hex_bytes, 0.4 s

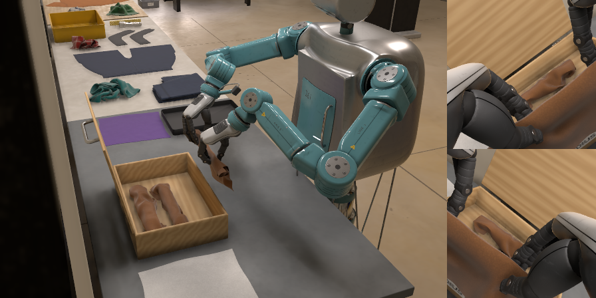R -77 684 1295, 8 98 -19, -88 -2 -47, 12, tips 17 27 125, 22 54 126, 9 54 127. L -33 685 1181, -8 98 19, 96 2 28, 12, tips 17 -28 125, 21 -55 126, 9 -55 126. Base. Camera 1736, 0 48 87, 100 0 0

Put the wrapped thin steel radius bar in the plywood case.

744A4480F800800800FFF80080080080080080080080080082059B834800800800FFF800800800800800800800800800800800800
